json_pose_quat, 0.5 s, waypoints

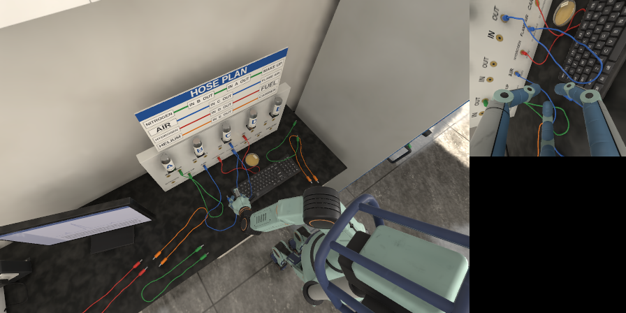R 438 258 142, 75 -18 -64, -63 15 -77, 28, tips 0 -22 147, 19 11 147, -19 11 147. Base. Camera 163 454 1216, 39 -26 -89, -53 -85 1
{"arm": {"position": [0.438, 0.258, 0.142], "rotation": [0.261, -0.563, 0.710, -0.332], "gripper": 0.028, "thumb": [0.000, -0.022, 0.147], "index": [0.019, 0.011, 0.147], "middle": [-0.019, 0.011, 0.147]}, "base": [0.000, 0.000, 0.000]}

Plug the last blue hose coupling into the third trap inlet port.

{"arm": {"position": [0.416, 0.286, 0.056], "rotation": [0.244, -0.534, 0.734, -0.341], "thumb": [0.000, -0.021, 0.147], "index": [0.020, 0.011, 0.147], "middle": [-0.018, 0.011, 0.147]}}
